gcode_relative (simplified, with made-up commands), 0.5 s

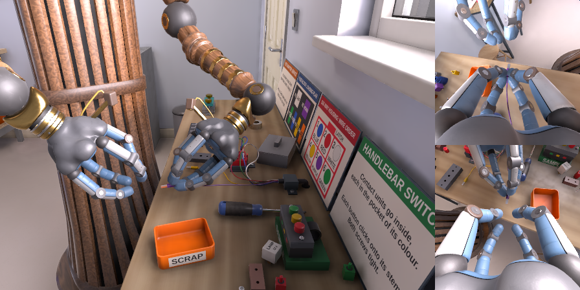R 492 -88 930, 16 65 -75, 55 -69 -47, 37, tips 0 -28 179, 28 0 179, 0 28 179, -28 0 179. L 516 11 899, 0 -85 -53, -94 -18 28, 6, tips 0 12 179, 14 0 179, 0 -13 179, -13 0 179. Base. Camera 1070 -254 1275, -75 51 -43, 57 82 -1

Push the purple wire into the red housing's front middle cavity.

T1 G91 G1 X0.2 Y0.0 Z-0.1 A0.0 B0.0 C0.0 S36.9
T2 G91 G1 X2.7 Y11.5 Z2.6 A0.0 B0.0 C0.0 S4.1
T2 M100 (ring) 1.2 0.4 -0.2
M100 (base) 0.0 -0.1 0.0
